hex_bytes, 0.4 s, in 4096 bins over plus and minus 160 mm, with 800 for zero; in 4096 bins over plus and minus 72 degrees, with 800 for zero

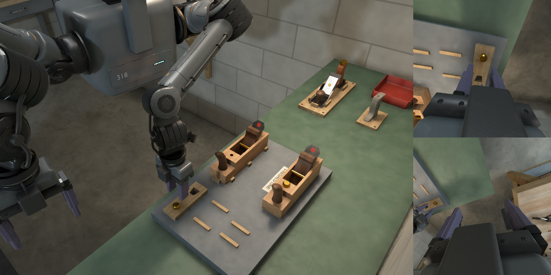R -299 482 344, 0 100 0, -78 0 -62, 94. L -99 697 600, 1 100 0, -75 0 67, 38. Base. Camera 803, -2 64 77, 100 3 0

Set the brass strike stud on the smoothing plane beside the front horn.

80080080080080080000088B806847800800800992800800800
